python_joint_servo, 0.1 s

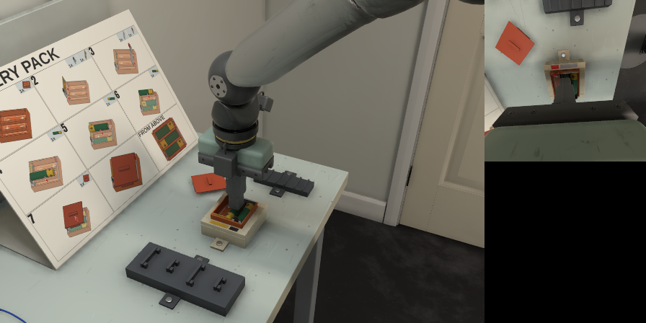R joints -12 36 -19 98 15 48 76, 577 -17 850, 0 0 -100, -100 0 0, 0. Torso joints 451. Camera 272 576 1387, 37 -74 -57, -90 -44 0
arm.servo_j([-0.214, 0.633, -0.334, 1.712, 0.265, 0.839, 1.332])
arm.gripper.move(0.000)
torso.move(0.451)

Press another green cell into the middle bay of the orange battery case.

arm.servo_j([-0.211, 0.648, -0.330, 1.712, 0.270, 0.826, 1.329])
